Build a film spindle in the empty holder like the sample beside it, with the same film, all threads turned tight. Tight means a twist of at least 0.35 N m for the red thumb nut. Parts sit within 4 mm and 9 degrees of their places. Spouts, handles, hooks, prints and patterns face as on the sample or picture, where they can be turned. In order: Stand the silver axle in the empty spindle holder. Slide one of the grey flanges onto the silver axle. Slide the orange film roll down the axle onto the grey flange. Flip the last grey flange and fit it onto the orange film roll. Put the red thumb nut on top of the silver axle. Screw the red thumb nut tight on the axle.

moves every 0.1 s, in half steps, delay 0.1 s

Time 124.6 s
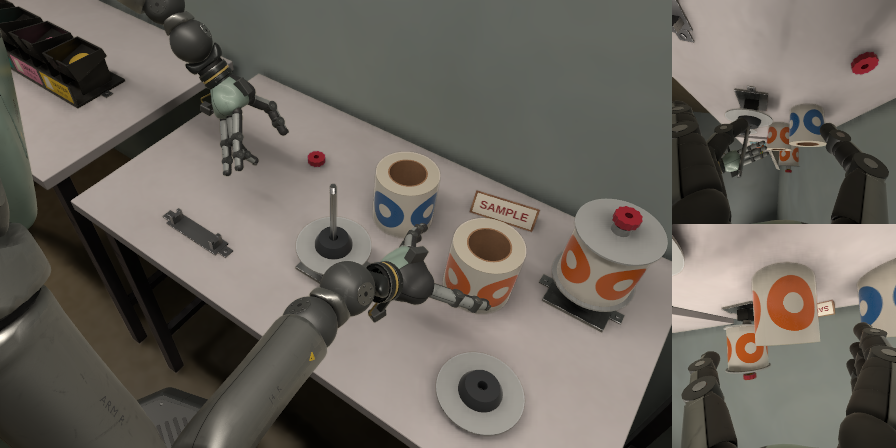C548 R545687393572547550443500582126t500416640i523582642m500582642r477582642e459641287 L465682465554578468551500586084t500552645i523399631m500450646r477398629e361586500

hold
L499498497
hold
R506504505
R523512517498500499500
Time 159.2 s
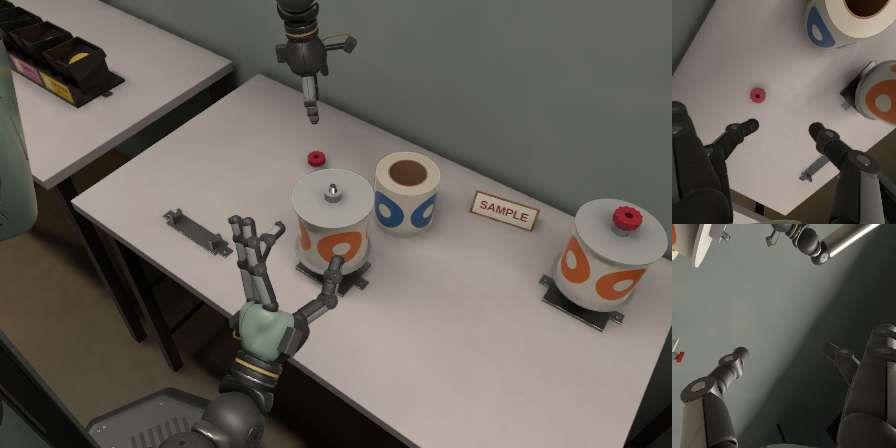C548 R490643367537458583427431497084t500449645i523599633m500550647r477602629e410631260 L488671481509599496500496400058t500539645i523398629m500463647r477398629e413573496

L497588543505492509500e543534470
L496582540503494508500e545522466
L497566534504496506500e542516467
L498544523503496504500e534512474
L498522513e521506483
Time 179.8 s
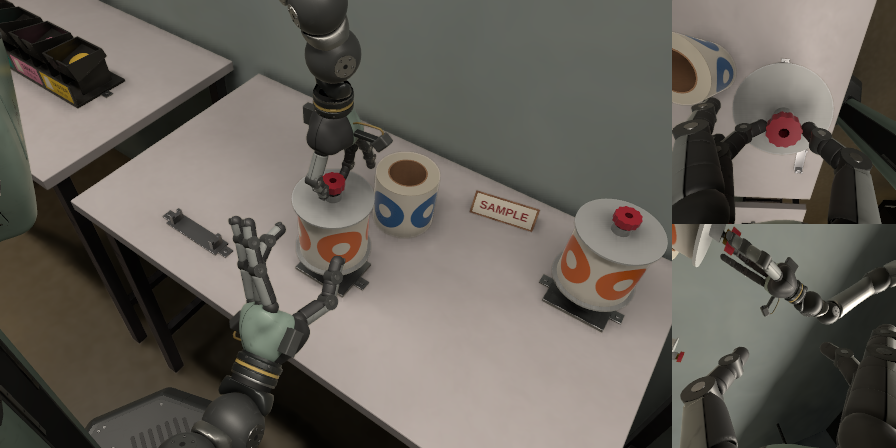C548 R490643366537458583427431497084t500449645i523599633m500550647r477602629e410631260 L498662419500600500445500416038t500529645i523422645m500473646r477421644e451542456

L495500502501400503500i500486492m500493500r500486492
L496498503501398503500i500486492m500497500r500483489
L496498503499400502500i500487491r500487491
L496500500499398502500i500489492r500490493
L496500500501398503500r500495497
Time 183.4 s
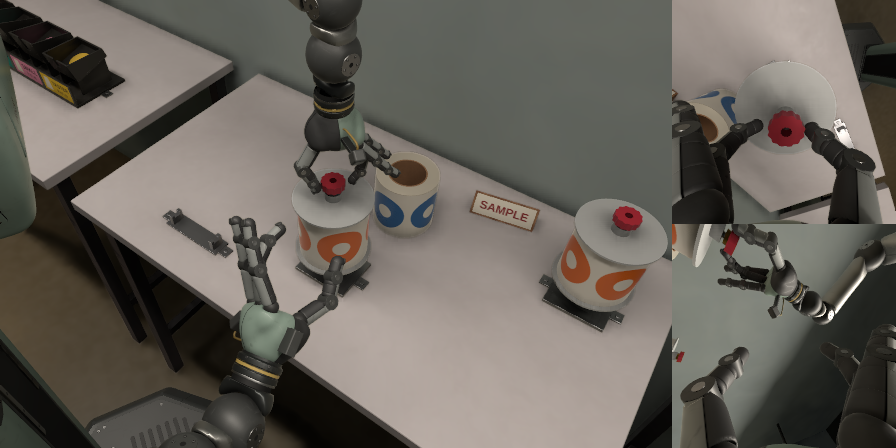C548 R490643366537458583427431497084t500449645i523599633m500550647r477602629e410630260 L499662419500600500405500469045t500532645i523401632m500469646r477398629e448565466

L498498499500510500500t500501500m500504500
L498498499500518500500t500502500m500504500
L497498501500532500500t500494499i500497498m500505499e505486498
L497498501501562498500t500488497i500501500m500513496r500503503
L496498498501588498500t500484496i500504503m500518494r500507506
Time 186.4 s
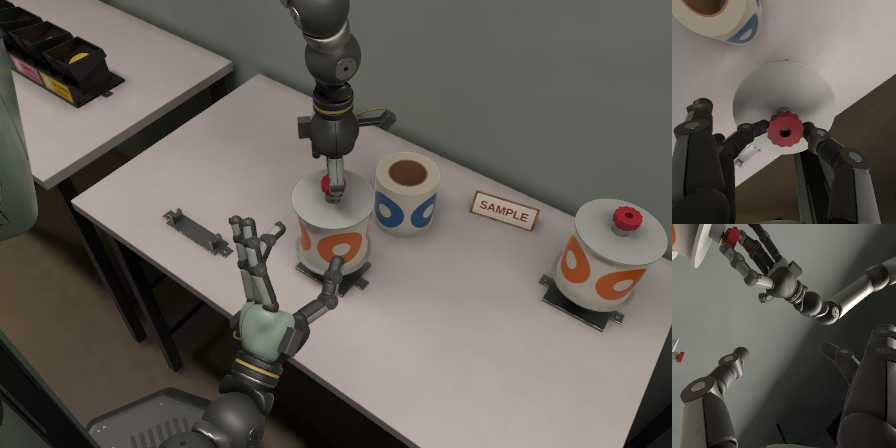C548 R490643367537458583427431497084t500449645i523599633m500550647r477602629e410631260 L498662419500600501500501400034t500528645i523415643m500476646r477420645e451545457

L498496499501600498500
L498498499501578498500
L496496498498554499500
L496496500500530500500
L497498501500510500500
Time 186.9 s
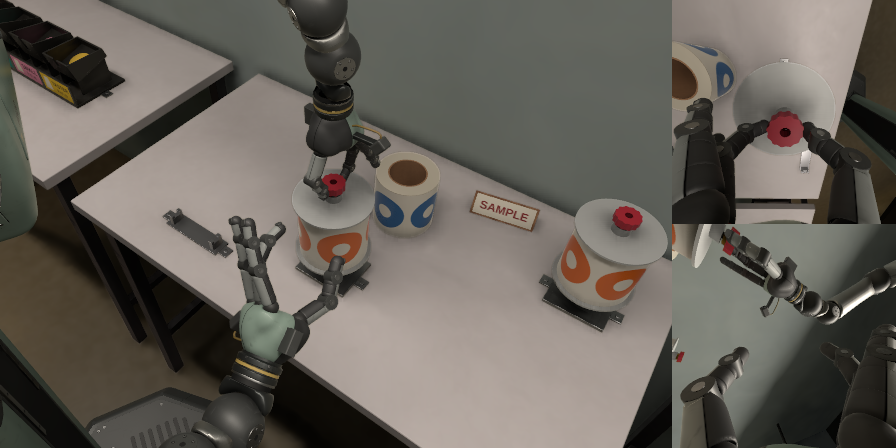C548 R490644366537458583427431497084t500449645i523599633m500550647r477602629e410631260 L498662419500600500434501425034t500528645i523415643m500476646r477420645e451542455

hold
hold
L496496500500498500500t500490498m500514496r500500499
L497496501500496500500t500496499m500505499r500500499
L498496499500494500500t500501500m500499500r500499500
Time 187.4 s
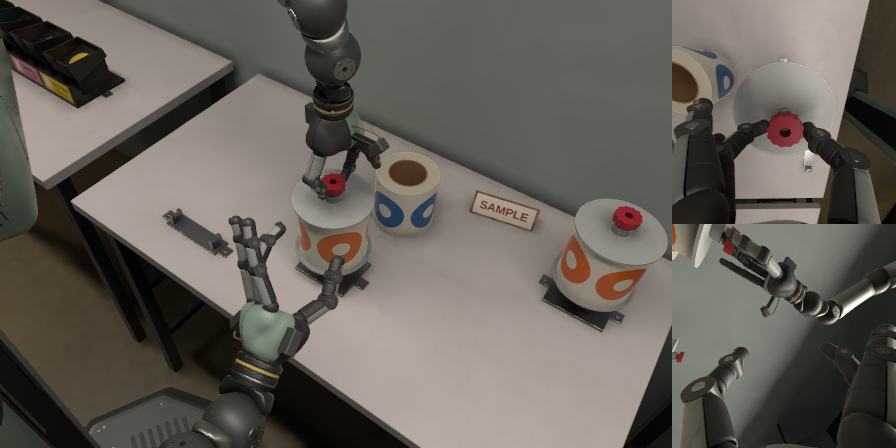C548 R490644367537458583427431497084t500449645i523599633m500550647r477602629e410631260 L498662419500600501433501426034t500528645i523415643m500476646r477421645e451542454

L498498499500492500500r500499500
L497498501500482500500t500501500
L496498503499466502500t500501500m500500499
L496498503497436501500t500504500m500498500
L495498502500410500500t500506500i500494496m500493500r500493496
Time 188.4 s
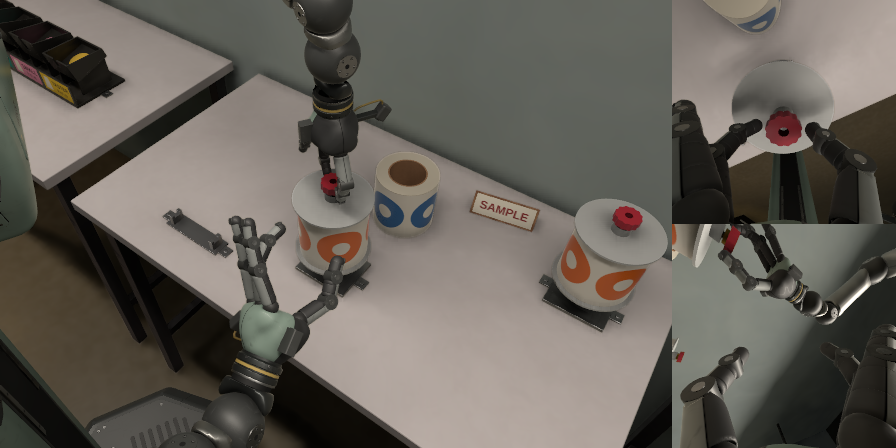C548 R490643367537458583427431497084t500449645i523599633m500550647r477602629e410631260 L498662419500600500542500409049t500534645i523402633m500467646r477403634e450551461

L496500500499400502500i500497497r500496496
L497498501499398502500e498526508
L497498501499396502500i500496496r500499499
L496500500499398502500i500496496
Re502504501 L496500500499398502500e498524504
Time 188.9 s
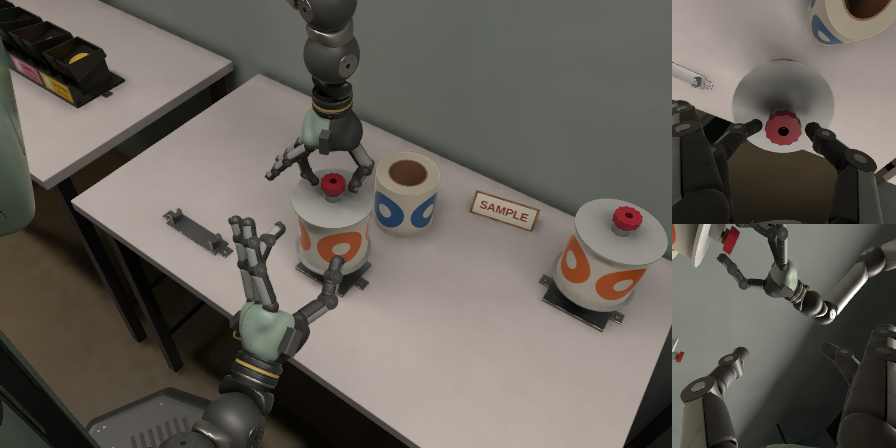C548 R490644367537458583427431497084t500449645i523599633m500550647r477602629e410630260 L498662419500600500599500484049t500534645i523401632m500467646r477398629e449558465

L498498499499398502500e501502498
L498498499499396502500
L498498499499398502500e501500498
Re503502499 L497498501499398502500e502498496
Re504502500 L498498499500396500500e503496495
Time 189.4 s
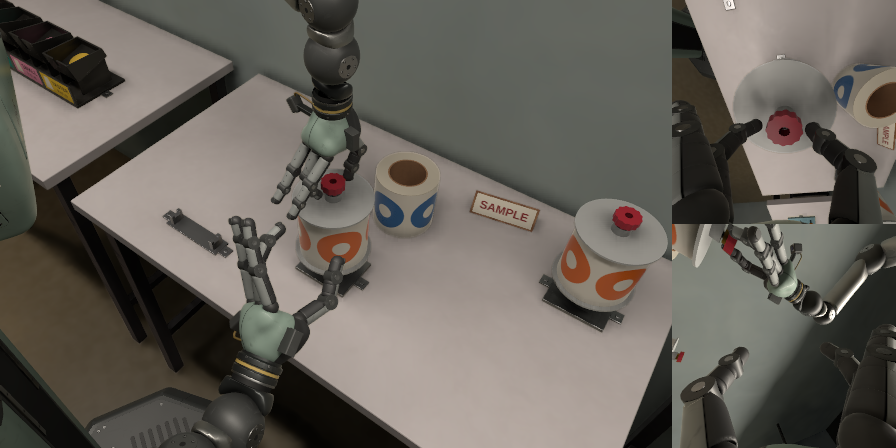C548 R490644366537458583427431497084t500449645i523599633m500550647r477602629e410631260 L498662419500600500570500572049t500534645i523401632m500467646r477398629e448562465

L498498499499398502500e502498496
Re503500499 L499498502499398502500e501504498
L499498502499398502500e501502498
Re497504505 L497498501499396502500e501502498
L497498501499398502500e501498498
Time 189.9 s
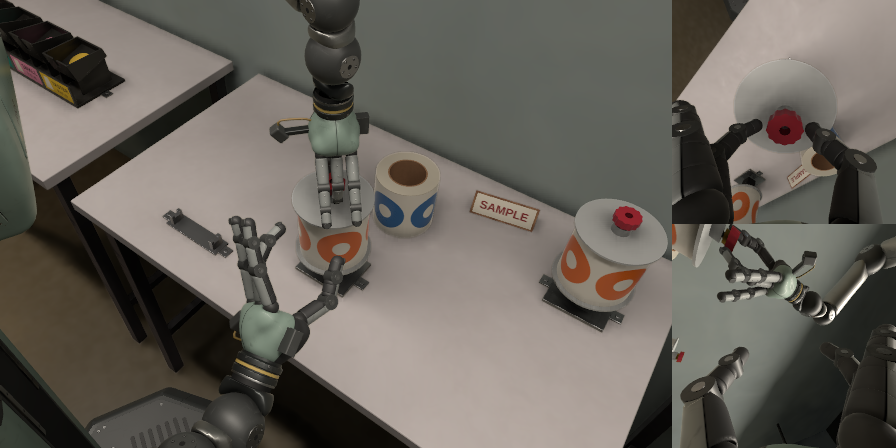C548 R490643367537458583427431497084t500449645i523599633m500550647r477602629e411630260 L498662419500600500480500598049t500534645i523401632m500467646r477398629e449561465

L497500501499400502500
Re501502503 L497498501500398500500e501498498
L497500501500396500500
L499498502499398502500e502494496
L496498503499400502500
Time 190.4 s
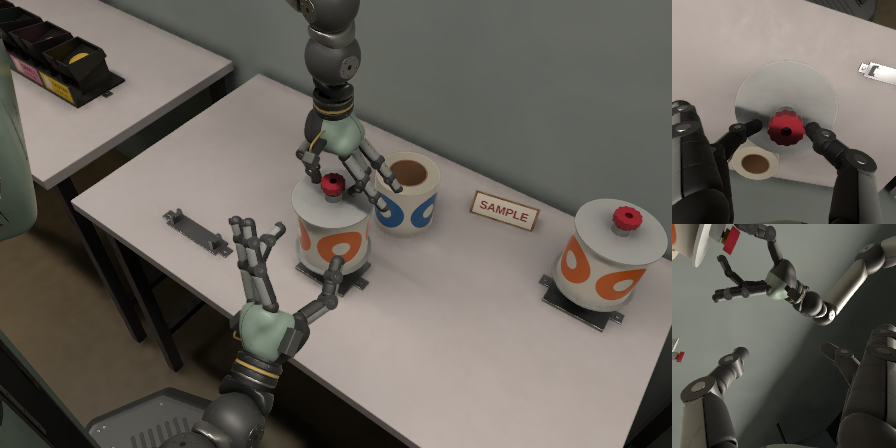C548 R490643366537458583427431497084t500449645i523599633m500550647r477602629e410631260 L498662418500600500408500538049t500534645i523401632m500467646r477398629e448562465

L497496501500404500500e498512504
L497500501500420500500
L496500503500446500500
L496498503500472500500
L497498501500492500500
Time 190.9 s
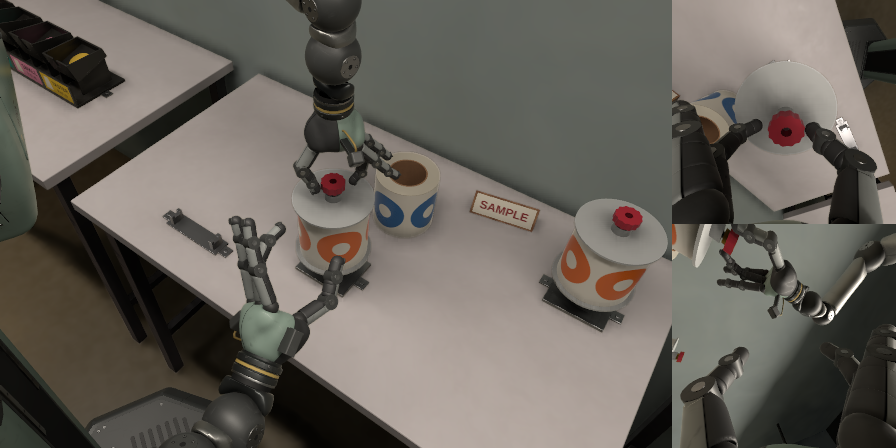C548 R490643367537458583427431497084t500449645i523599633m500550647r477602629e410631260 L499662419500600501405501469049t500534645i523401632m500467646r477398629e448564466

hold
hold
L496498500498502499500t500498500i500496497m500501500
L496498500497504501500t500495500m500505500
L497498501497506501500t500491500m500508500
L498498499500510500500t500495500m500510500
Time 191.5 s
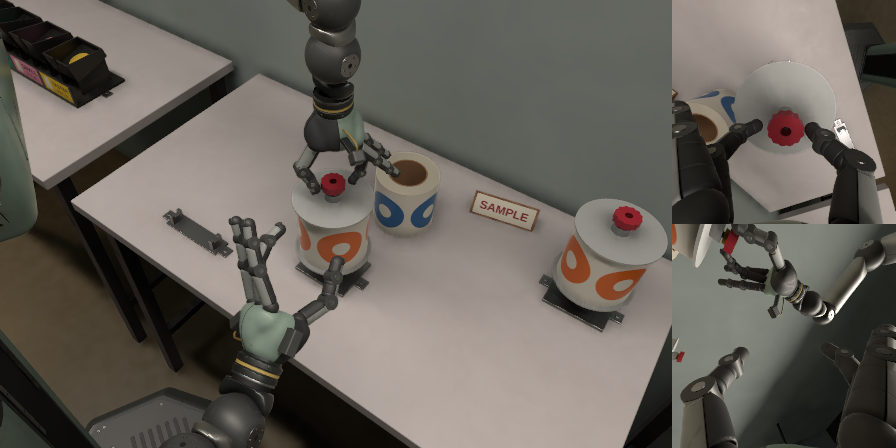C548 R490643366537458583427431497084t500449645i523599633m500550647r477602629e410631260 L498662419500600500405500469047t500533645i523399631m500468646r477398629e448565466

L498498499501520498500t500499500m500504500
L498498499501534498500t500499500m500499500
L497498501501560498500t500493499i500502501m500505499r500501501e503480493
L497498501501588498500t500488497i500505504m500514496r500506505
L497498501499600497500t500487497i500506505m500517495
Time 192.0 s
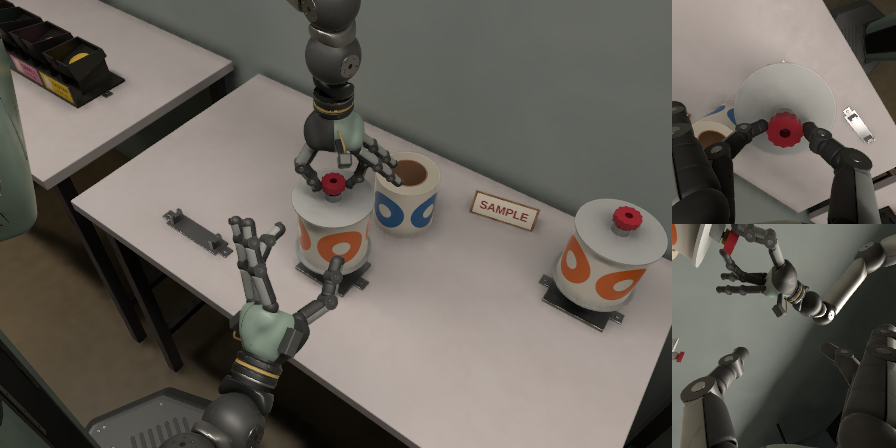C548 R490643367537458583427431497084t500449645i523599633m500550647r477602629e410631260 L498662418500600500400500498037t500529645i523398630m500474646r477398629e448562465

L498500499499602497500t500487496i500506505m500518494r500506505e505472489
L498498499501602498500i500506505r500506505
L496498498501602498500t500486496i500507505m500519494r500506505
L496498498499602497500t500487496i500507504r500507505
L497498501499604497500i500507504e504470486
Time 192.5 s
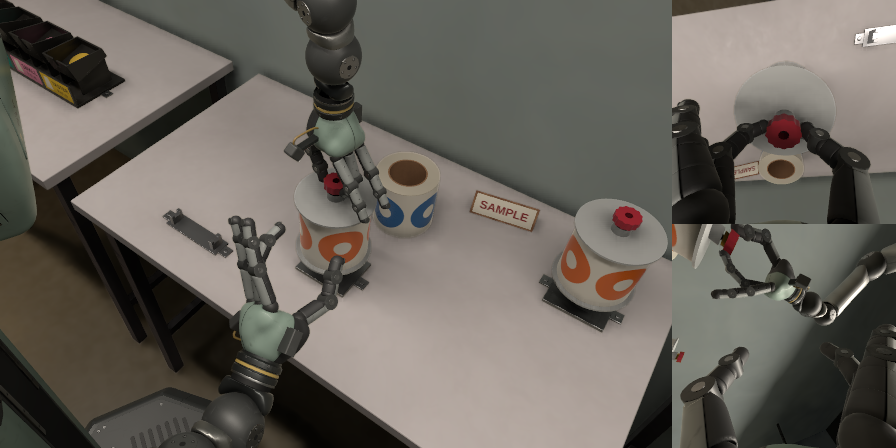C548 R490643367537458583427431497084t500449645i523599633m500550647r477602629e410631260 L498662418500600500441500581033t500527645i523407637m500476646r477406637e450555463

L497498501500602496500i500507504
L496498498500602496500i500507504r500503502
L496498498501602498500i500507504r500503502e505470480
L496498498501602498500i500507503
L498498499501602498500e502488490
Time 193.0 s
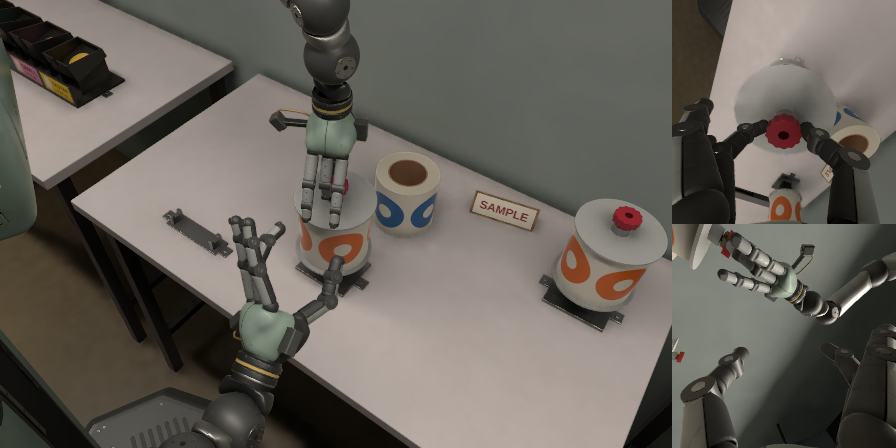C548 R490643367537458583427431497084t500449645i523599633m500550647r477602629e410631260 L498662419500600500534500594033t500527645i523417643m500476646r477413641e451547459

L497498501499602497500
L497498501499602497500e500500500
L495498502502604496500e501508503
L496498500502604496500
L497498501499602497500e499500502
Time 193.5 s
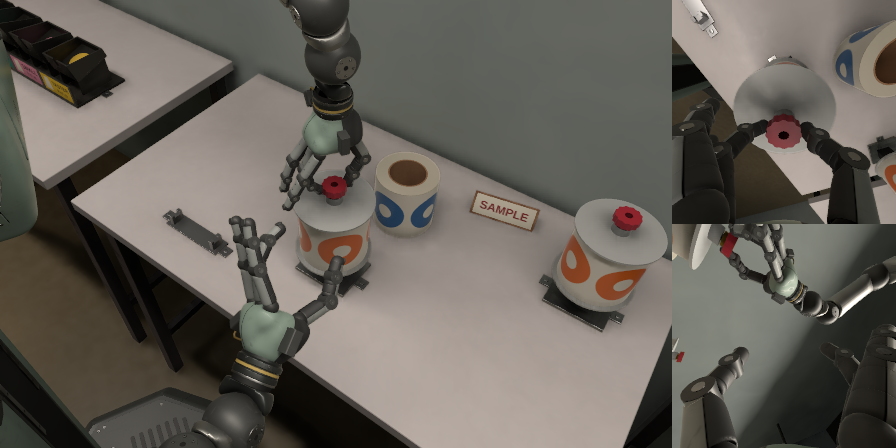C548 R490643367537458583427431497084t500449645i523599633m500550647r477602629e410631260 L498662419500600500597500525033t500527645i523422645m500476646r477414642e451545458

L498498499499602497500e499502502
L499498502500602496500e499502502
L497498501500604496500e499502502
L497498501500604496500e500500500
L497498501500604496500e502506501
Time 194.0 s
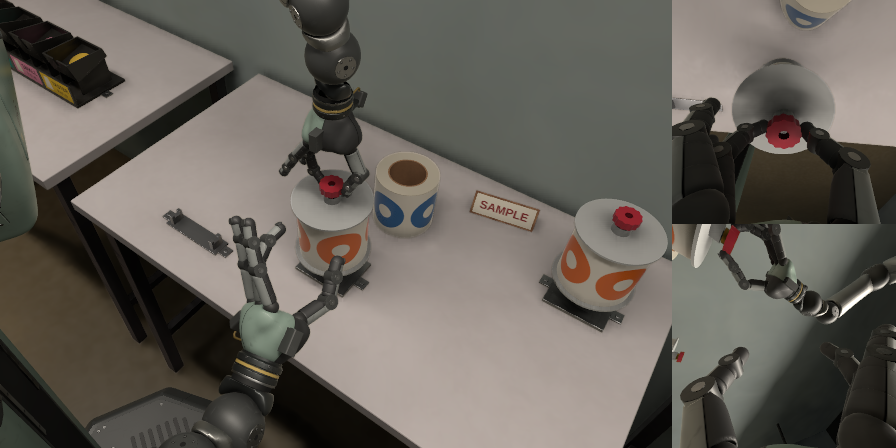C548 R490644367537458583427431497084t500449645i523599633m500550647r477602629e410631260 L498662419500600499576500435033t500527645i523422645m500476646r477414642e451545458

L497498501502604496500e502506501
L498498499499604497500e500502500
L498498499499604497500e500494496
L497498501499602497500e501498498
L496498500499598497500
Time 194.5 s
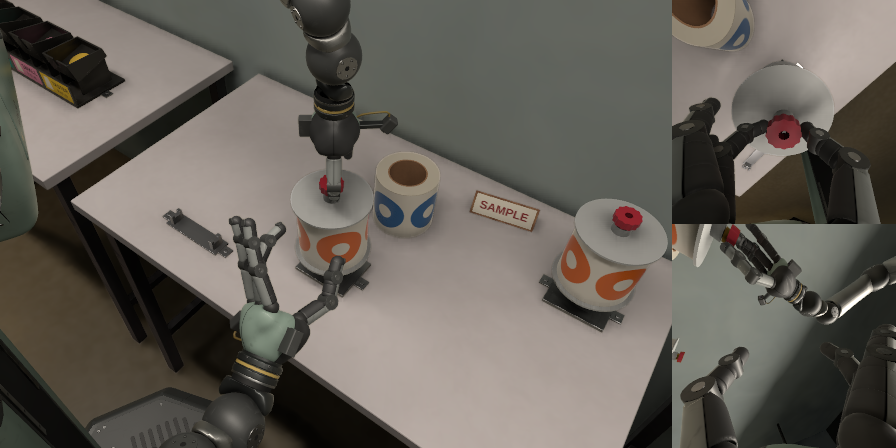C548 R490644367537458583427431497084t500449645i523599633m500550647r477602629e410631260 L499663419500600500488500401033t500527645i523422645m500476646r477414642e451545457

L496498500499580497500
L496498500500554500500
L497498501500528500500t500489497m500516495
Lt500493498i500501501m500510497
Lt500494499i500499500m500508498r500499499
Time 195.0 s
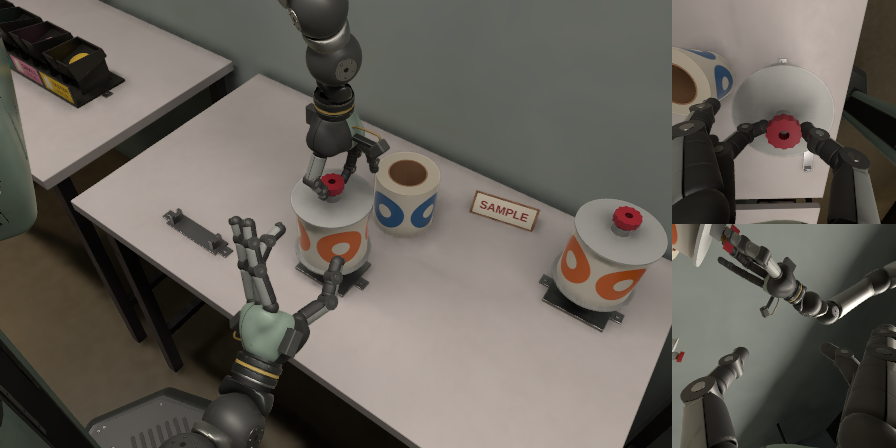C548 R490644366537458583427431497084t500449645i523599633m500550647r477602629e410631260 L499663419500600500432500427033t500527645i523422645m500476646r477414642e452542454

L496498503498500499500
Li500498499
Lt500495499m500507499r500501500
L496498500500498500500t500498500i500501500m500502500r500501500
L496498500500496500500t500500499m500499500
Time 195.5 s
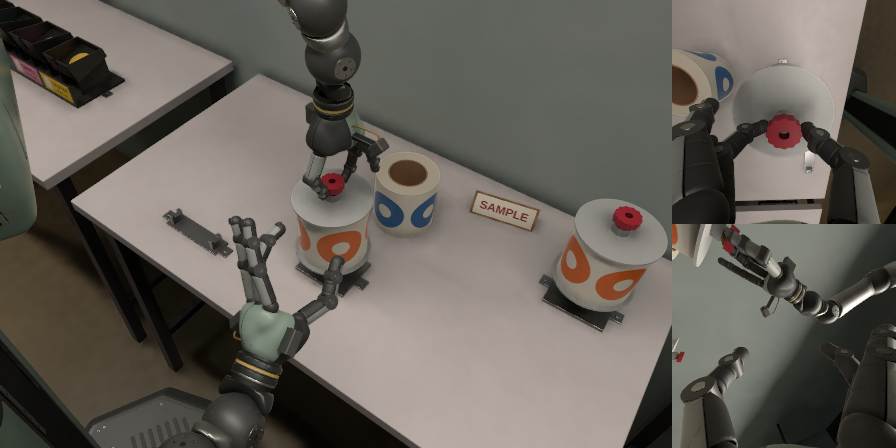C548 R490643367537458583427431497084t500449645i523599633m500550647r477602629e410631260 L499662419500600500432500427034t500527645i523421644m500476646r477414641e451542455

L497498501500496500500t500501500r500499500
L497498501499494502500m500499500r500500501
L496498503499482502500t500501500i500499500r500500501
L496500503500464500500t500503500m500497500
L496500503500436500500t500506500i500492496m500494500r500495497
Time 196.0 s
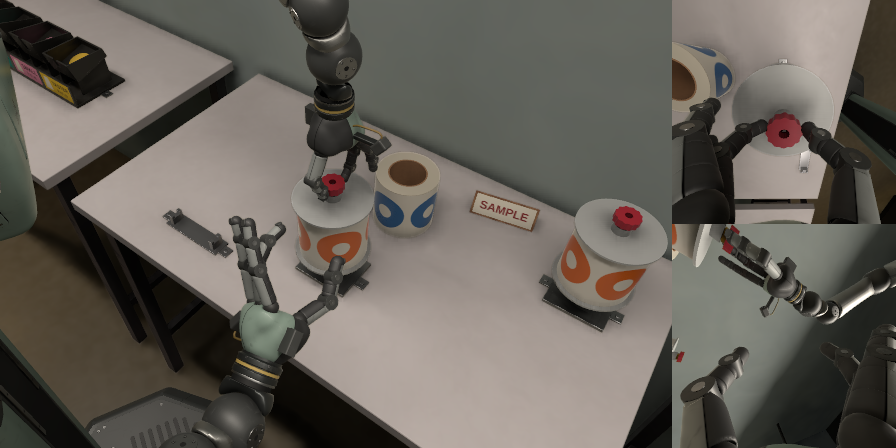C548 R490644366537458583427431497084t500449645i523599633m500550647r477602629e410631260 L498662419500600499438499421038t500529645i523422645m500473646r477413642e451542455

L496498500499410502500i500487493m500493500
L496498503499402502500i500486492m500496500r500489492
L496500503499400502500i500487491
L496498500499398502500i500489492
L496498500501396503500i500491493r500496496
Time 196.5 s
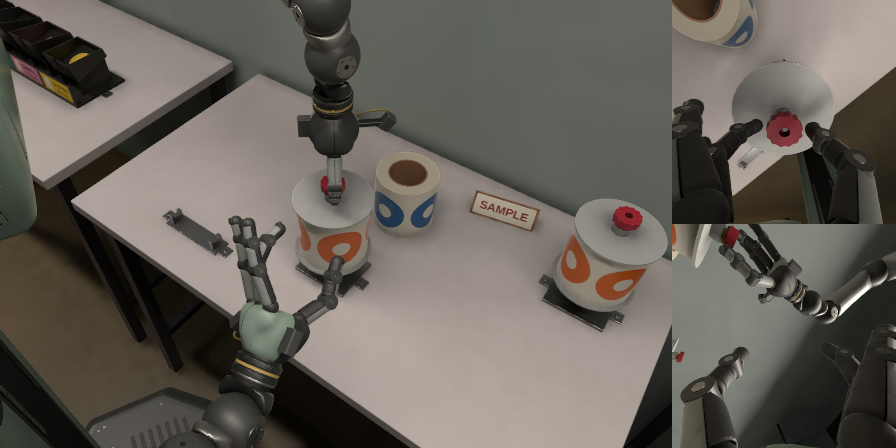C548 R490643367537458583427431497084t500449645i523599633m500550647r477602629e410631260 L498663419500600499513499401049t500534645i523407637m500467646r477405636e450549461

L496498500501396503500r500496496
L496500500499398502500i500497497
L497500501499398502500r500494495
L497498501499398502500e497524505
L498498499499396502500i500499499
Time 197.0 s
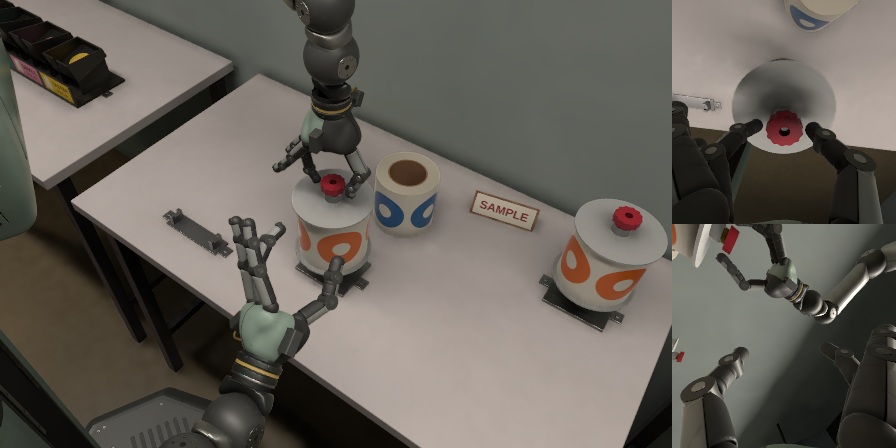C548 R490643366537458583427431497084t500449645i523599633m500550647r477602629e410631260 L498663419500600500589500454049t500535645i523399630m500467646r477403634e449558465

L498498499499396502500i500499500r500497497
Re501502503 L496500500499396502500e500512500
Re503502504 L497498501499398502500e502500496
L498498499499400502500r500497497e502496496
Re504502502 L498498499499398502500e502500496
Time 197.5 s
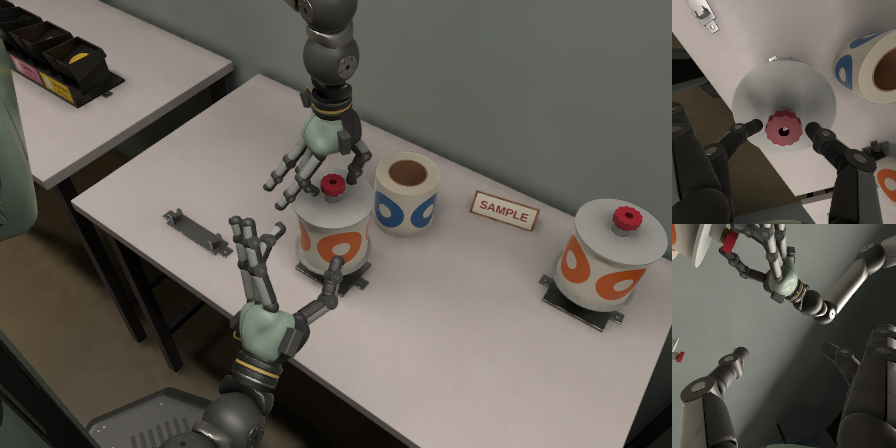C548 R490643367537458583427431497084t500449645i523599633m500550647r477602629e410631261 L498662419500600500588500548049t500535645i523397629m500467646r477400632e448562466

Re504504502 L498498499499398502500e501506498
Re503502499 L497500501498396504500e502502496
L499498502498396504500e501502498
Re501502503 L500498500499398502500e502498496
L497498501499398502500
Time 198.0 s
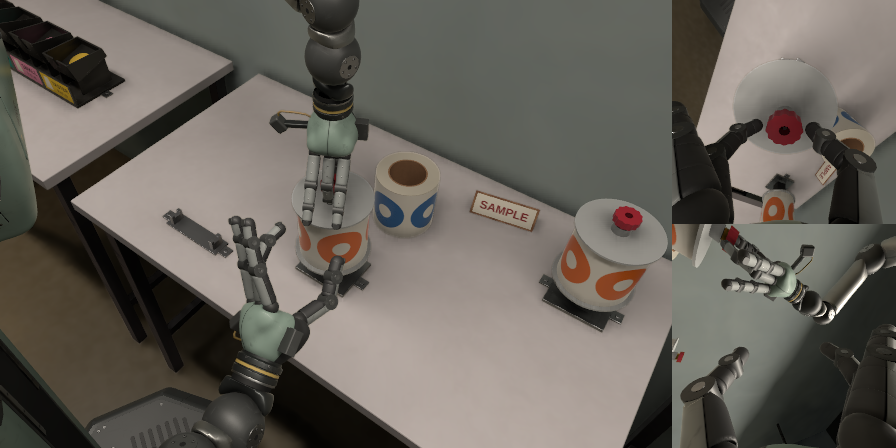C548 R490644367537458583427431497084t500449645i523599633m500550647r477602629e410631260 L498662418500600499509501600049t500535645i523397629m500467646r477400631e448562465

Re502500501 L497498501499398502500e501500498
Re504502502 L497500501501396503500e502500496
L497498501501398503500e503496495
L497498501499398502500e500500500
L497498501499398502500e500500500
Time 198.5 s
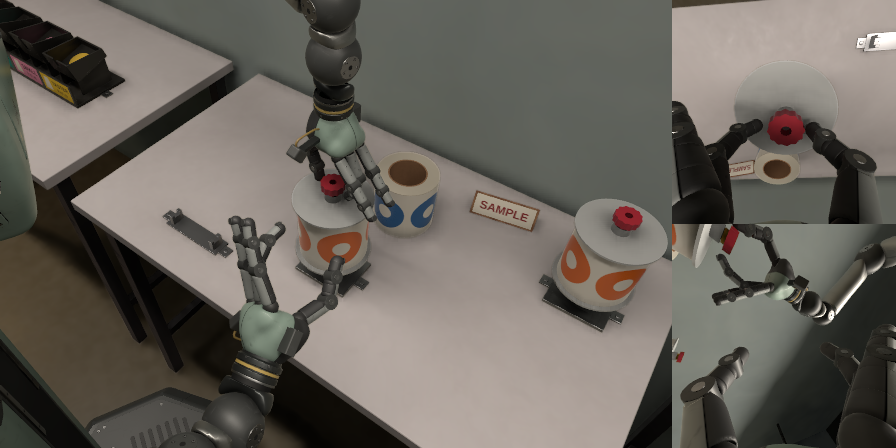C548 R490643367537458583427431497084t500449645i523599633m500550647r477602629e410631260 L498663418500600500423500564049t500535645i523397629m500467646r477400631e449562465

L496500503499396502500e497504501
L496500503499400502500
L497498501499422502500
L497498501500446500500e499510502
L497498501500472500500
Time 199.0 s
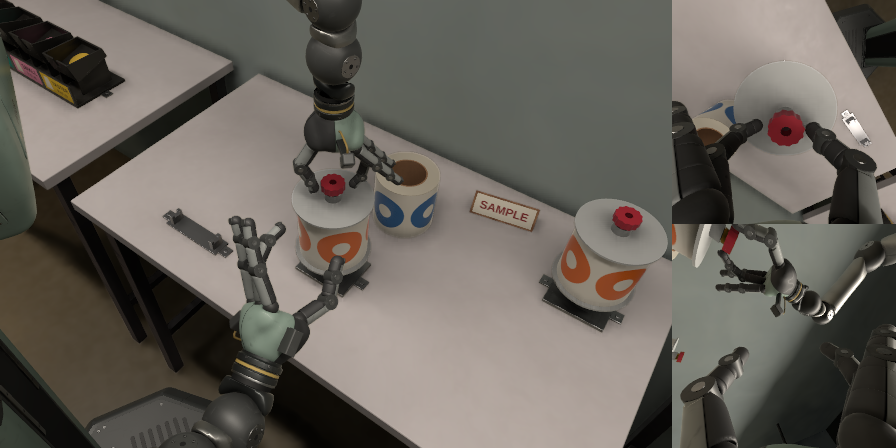C548 R490643367537458583427431497084t500449645i523599633m500550647r477602629e410631260 L499662419500600499402500480049t500535645i523397629m500467646r477400631e448565466

L497498501500492500500
hold
hold
L497498501500502500500t500498500m500501500r500498498
L497498501502504501500t500494500m500505500
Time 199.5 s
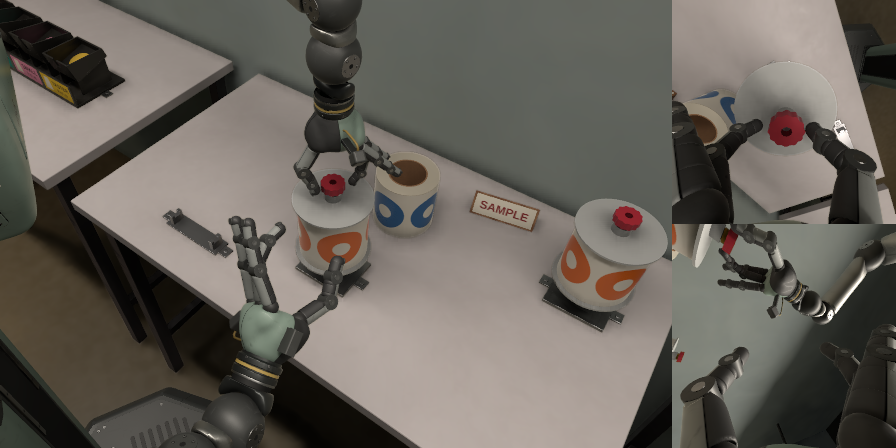C548 R490643367537458583427431497084t500449645i523599633m500550647r477602629e410631260 L499662419500600499405500468049t500535645i523397629m500467646r477400631e448565466

L497498501503506499500t500491500m500508500
L497498501501510498500t500494500m500510500
L497498501498520499500t500500499m500505500r500497497
L497498501500534500500t500498499m500501500
L497498501501562498500t500493498i500501501m500506498r500498498
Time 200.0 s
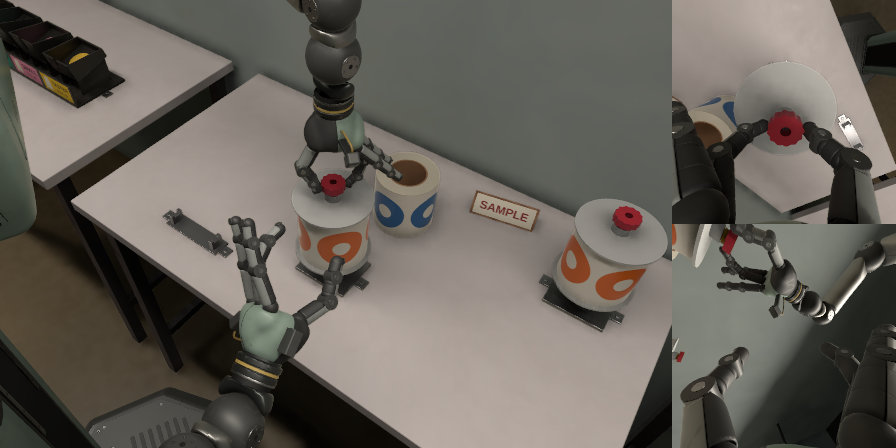C548 R490643366537458583427431497084t500449645i523599633m500550647r477602629e410631260 L498662419500600500402500480038t500531645i523397629m500475647r477401632e448564466

L498498499501592498500t500488497i500504504m500514495r500501500e505476494
L498498499501606498500t500485496i500507506m500519493r500504503
L499498497501608498500i500507506m500518494r500505504e507470486
L496498498499610497500i500507505r500504503
L496496498499608497500i500507505m500518494r500503502e503466488
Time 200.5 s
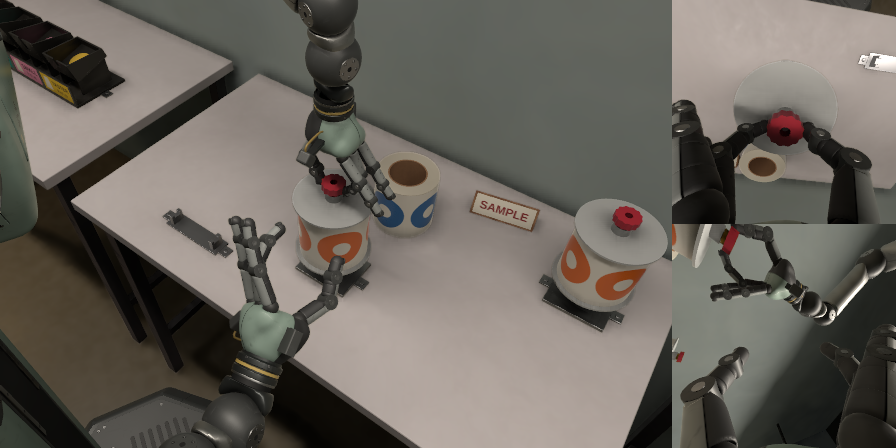C548 R490644367537458583427431497084t500449645i523599633m500550647r477602629e410631260 L498663418500600501423500564033t500528644i523404635m500476646r477408638e449558463

L497498501501606498500i500506504
L498498499501608498500i500507504
L496496498500608500500
L496498500501608498500i500506503r500498499e507470481
L496498498499606497500i500506503
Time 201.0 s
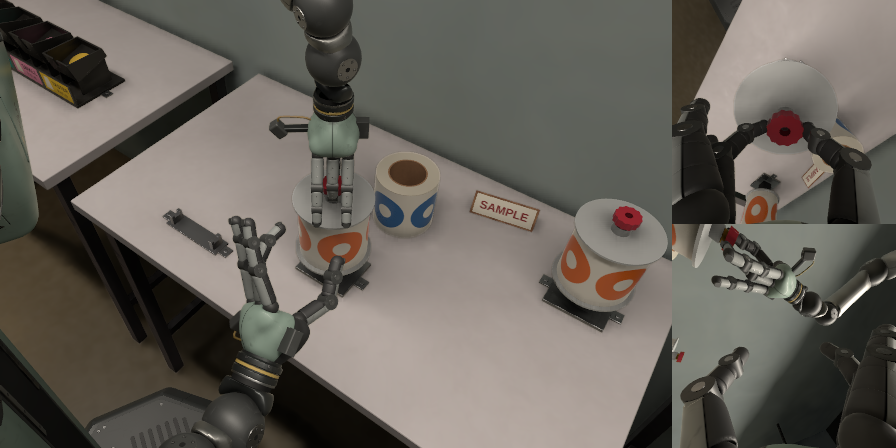C548 R490644367537458583427431497084t500449645i523599633m500550647r477602629e410632260 L498663418500600501515500599033t500528644i523414641m500476646r477413641e450550460

L497498501499608497500i500506503
L496498500501608498500i500506503e502490492
L496498500501606498500e500502500
L497498501499608497500e500500500
L497498501499608497500e500500500
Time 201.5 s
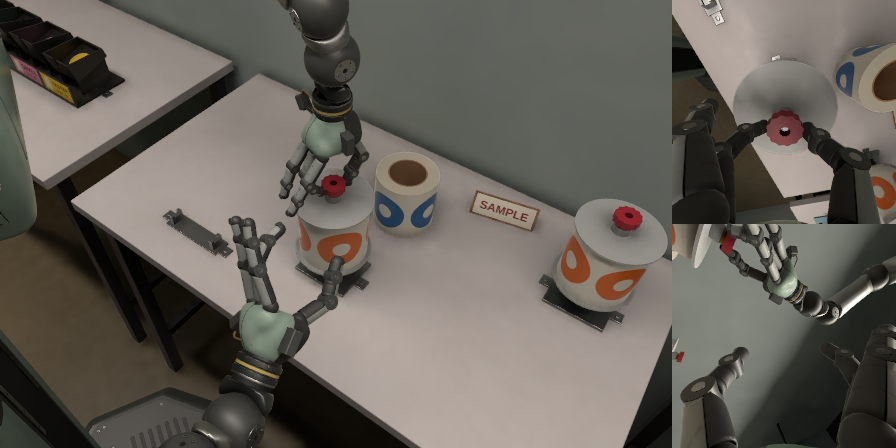C548 R490644367537458583427431497084t500449645i523599633m500550647r477602629e410631260 L498663419500600500592500540033t500528644i523421645m500476646r477411640e451545457

L497496501501608498500e500502500
L497496501501608498500e500502500
L499498502499608497500e499500502
L499498502499602497500e499500502
L497496501501580498500e499502502
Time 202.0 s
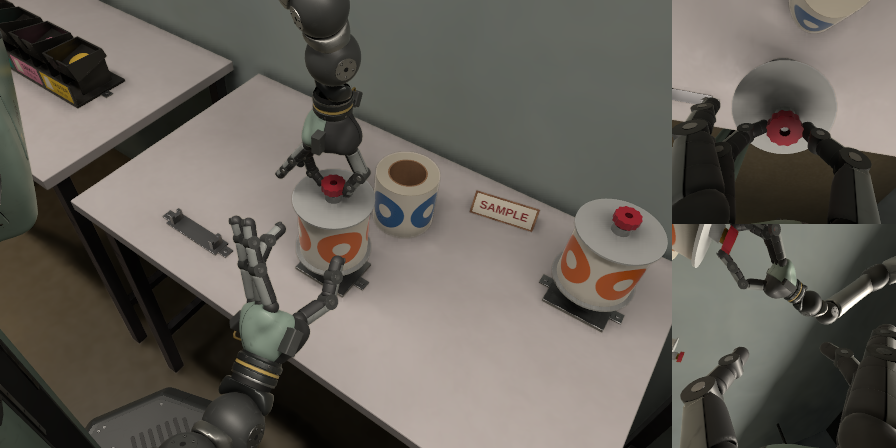C548 R490643367537458583427431497084t500449645i523599633m500550647r477602629e410631260 L498663419499600500582500443033t500527644i523422645m500476646r477411640e451545457

L498496499501556498500
L498498499499530497500
hold
hold
hold
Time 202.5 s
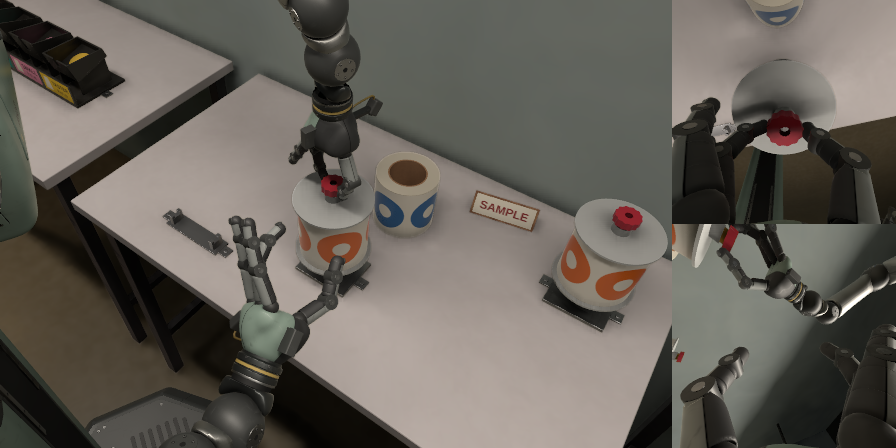C548 R490643367537458583427431497084t500449645i523599633m500550647r477602629e410631260 L498663419500600500556500417033t500527644i523422645m500476646r477411640e451545457

L498496499500534500500t500479493i500498499m500530488r500499499e501500498
L500496500501568498500t500470487m500542477e500500500
L500496500499570497500t500470487i500499499m500543477r500500499
L498496499498556499500t500470487i500501500r500503502e500498500
L497496501500532500500t500471488m500542478r500506503
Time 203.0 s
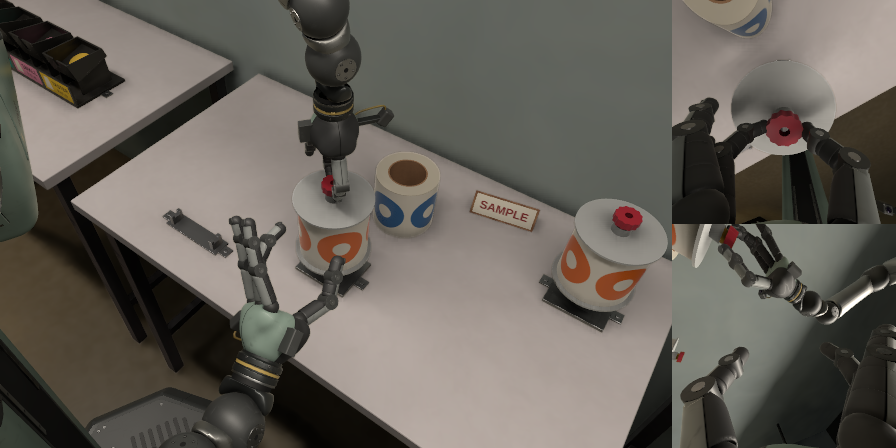C548 R490643367537458583427431497084t500449645i523599633m500550647r477602629e410631260 L498663419500600500517500402032t500526644i523421644m500476646r477411640e451544456

L497496501m500540479r500507504
L497496501498502499500t500472488m500540480r500504502
Lr500504502
hold
hold
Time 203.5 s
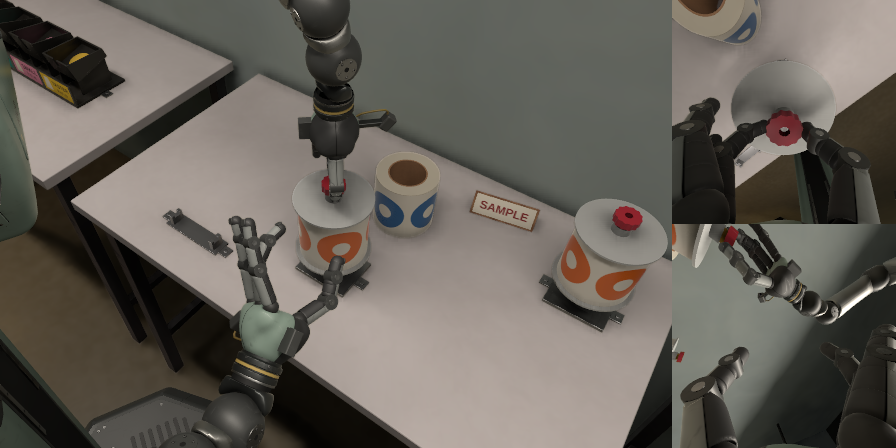C548 R490643367537458583427431497084t500449645i523599633m500550647r477602629e410631260 L498663419500600500508500400032t500526644i523422645m500476646r477419644e451545457

Lt500473489r500503501
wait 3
L498494499501536498500e499508506
L498494499499568497500
L498496499499570497500m500539480
L498496499499558497500m500539481
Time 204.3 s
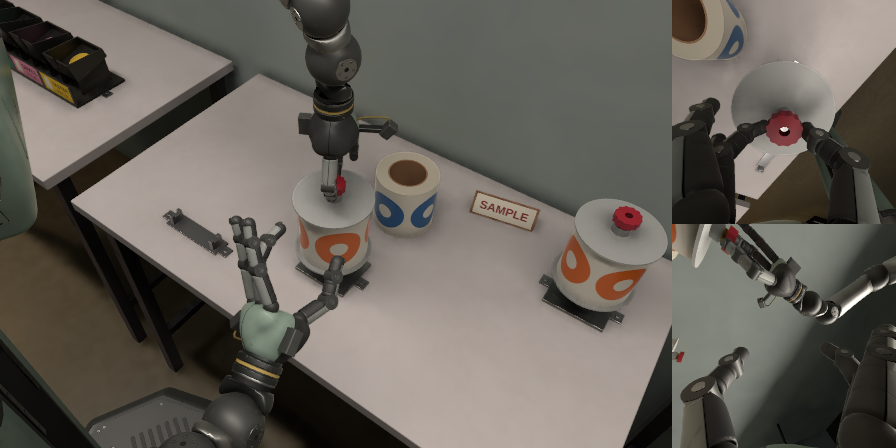C548 R490643367537458583427431497084t500449645i523599633m500550647r477602629e410631260 L498663419500600500477500403032t500526644i523422645m500476646r477422645e451545457

L498494499500534500500
hold
hold
hold
L498496499498500499500t500480493m500530487
L498496499498498499500t500493498m500511497
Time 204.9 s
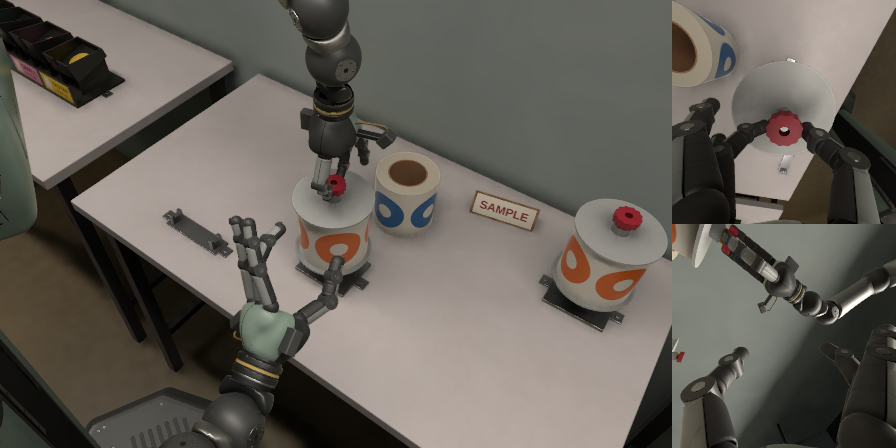C548 R490644367537458583427431497084t500449645i523599633m500550647r477602629e410631260 L498663419500600501458501409032t500526644i523422645m500476646r477422645e452543455

L498496499500496500500t500501500m500500501
L498496499500494500500m500499500
L498496499500482500500
L496498500499466502500t500500499m500500499
L495500502499436502500t500503500m500498500
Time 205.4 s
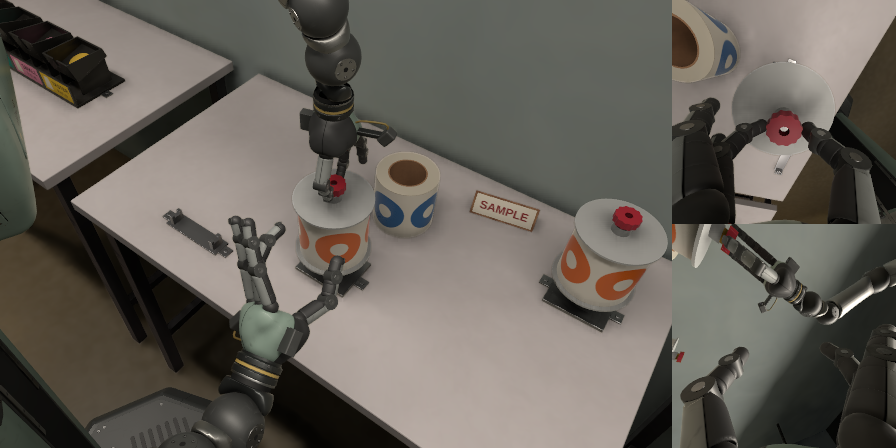C548 R490643367537458583427431497084t500449645i523599633m500550647r477602629e410631260 L498662419500600501465501406037t500528645i523422645m500473647r477422645e451543456

L496500503499410502500t500507500i500492496m500494500r500492496
L495500502499398502500i500487493m500494500r500486492
L495498502500394500500t500504501i500486492r500486492
L495498502500396500500t500502500i500487492m500498500r500487491
L496500500499400502500i500490493r500489492
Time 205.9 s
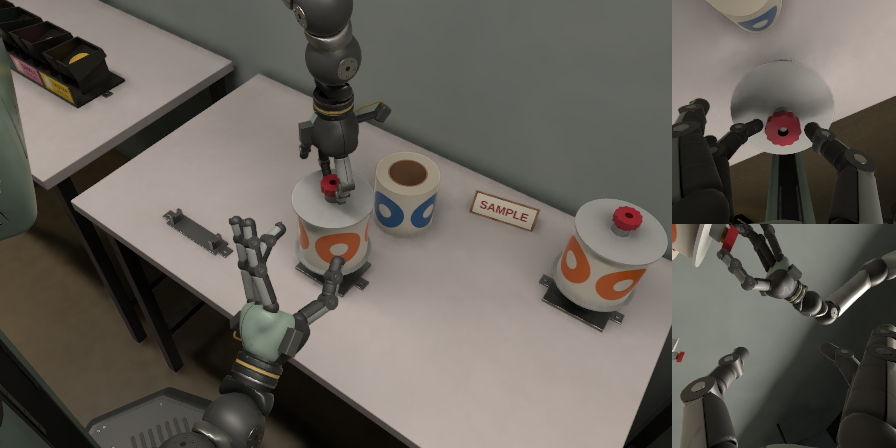C548 R490644367537458583427431497084t500449645i523599633m500550647r477602629e410631260 L498662419500600500544500410049t500534645i523411639m500467647r477411639e450551461

L497500501499420502500i500491493r500491493
L497498501502446501500i500494495
L497498501500472500500r500497497
L497498501500492500500i500498498
hold
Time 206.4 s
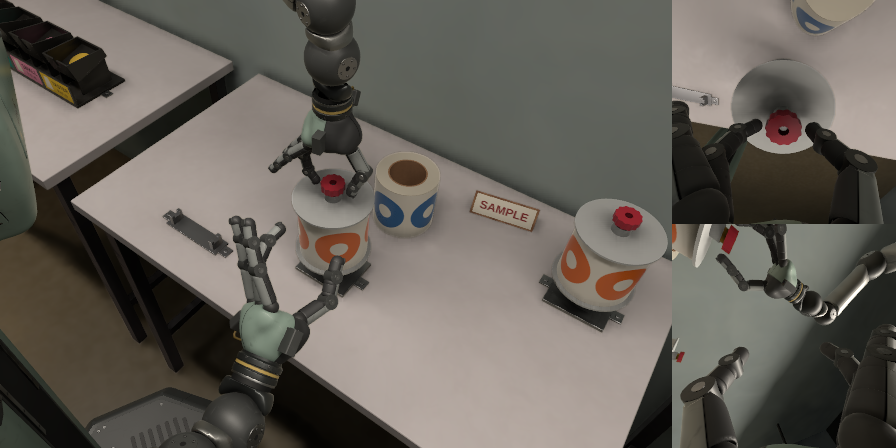C548 R490644367537458583427431497084t500449645i523599633m500550647r477602629e410631260 L498663419500600500589500454050t500535645i523399630m500467647r477399630e449556464

Li500499499r500499499
Lr500499500
hold
hold
L497500501
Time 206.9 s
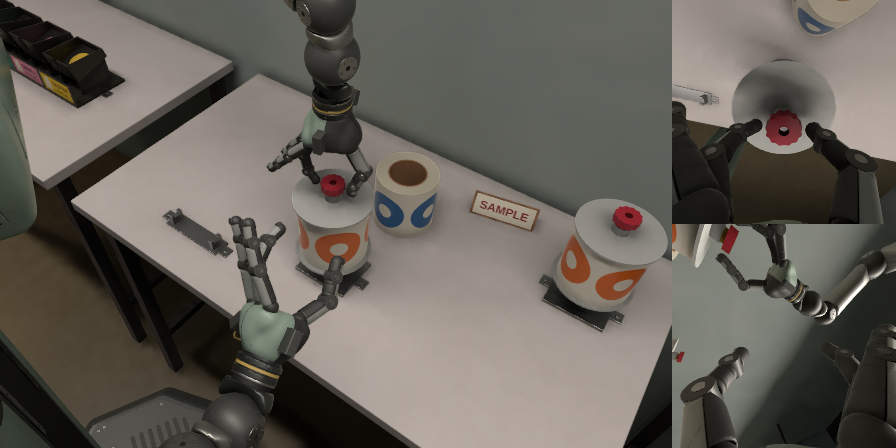C548 R490644367537458583427431497084t500449645i523599633m500550647r477602629e410631260 L498663419500600500589500454050t500535645i523398629m500467647r477397629e449556463

hold
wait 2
L496498498498502499500t500497500m500503500
L496498498498504499500t500493500m500507500
L497498501500504500500t500490500m500510500
L497498501500504500500t500496500i500500501m500506499
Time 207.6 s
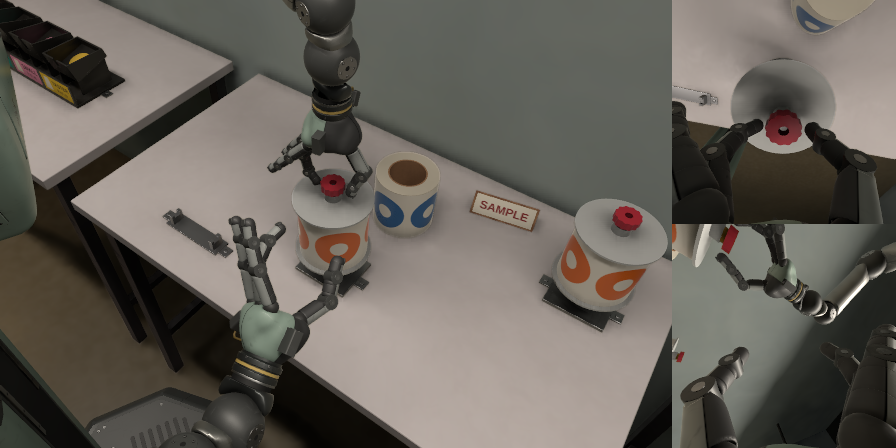C548 R490643367537458583427431497084t500449645i523599633m500550647r477602629e410631260 L498663419500600500588500453045t500533645i523398629m500469647r477397629e449556464

L497498501500504500500t500486496i500503503m500522493r500503502
L497498501500508500500t500475490i500506505m500538481r500505504
L497498501501518498500t500466484i500506505m500547472r500506505
L498498499501528498500t500468485i500506505m500546473r500506505
L498496499500526500500t500467485i500506505m500547473r500506505
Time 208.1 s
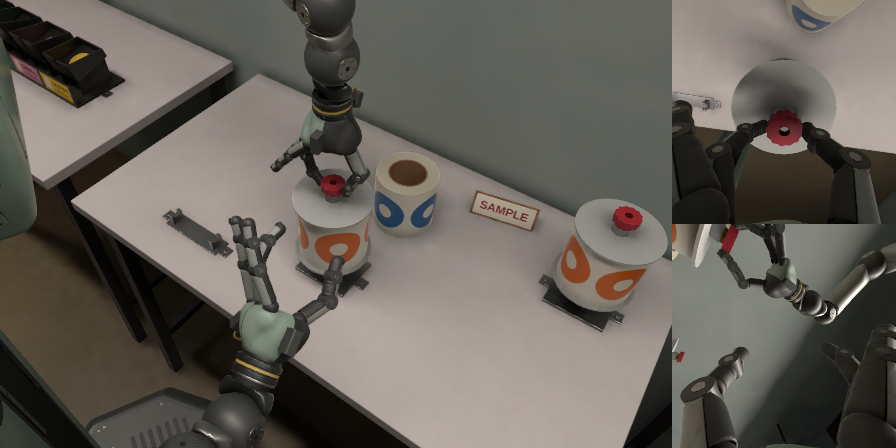C548 R490644367537458583427431497084t500449645i523599633m500550647r477602629e410631260 L498663419500600500584500446033t500526644i523402633m500476645r477402633e449556463

L497496501498518499500i500507505m500546473r500507505
L497496501498510499500i500507505r500507505
Lt500468486i500507504m500546474r500506504
L497496501501504498500i500506504r500505503
hold
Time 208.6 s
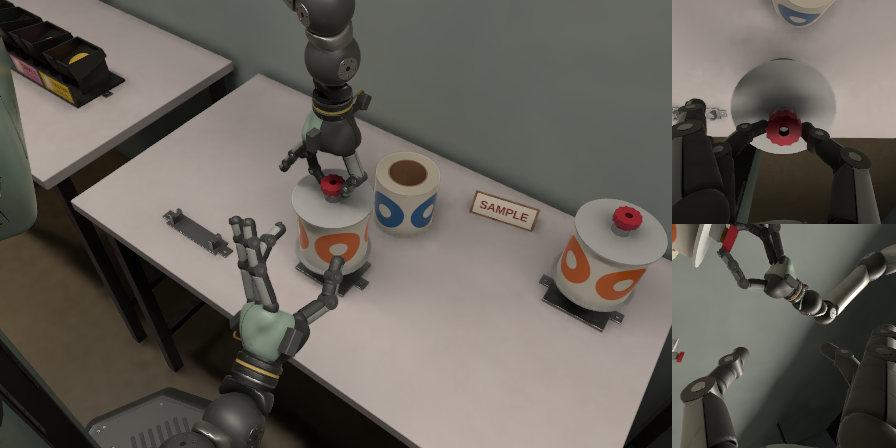C548 R490643367537458583427431497084t500449645i523599633m500550647r477602629e410631260 L498663419500600500576500435032t500526644i523411640m500476646r477411640e449555463

Li500505502r500503502
Lt500469486i500502501r500503502
hold
Li500503501r500501500
L498494499
